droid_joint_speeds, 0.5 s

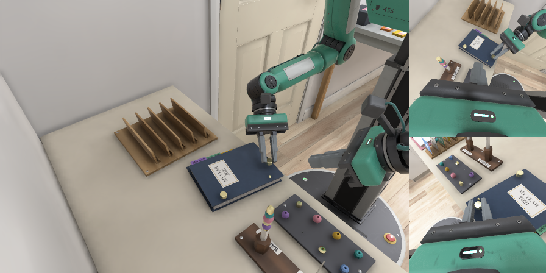R joints -25 1 2 116 50 -62 114, 395 -135 65, 50 64 -58, 79 -61 0, 17. L joints 92 36 -128 119 34 -12 -138, 460 11 220, 14 -73 -67, -98 -18 0, 0. Torso joints 768. Base. Camera 851 152 617, -46 -58 -67, -77 64 -2

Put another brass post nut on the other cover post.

[0.09, -0.06, -0.07, -0.11, -0.09, 0.04, 0.00, 0.89, 0.00, 0.00, 0.00, 0.00, 0.00, 0.00, 0.00, 1.00, 0.000, 0.000, 0.000, 0.000]
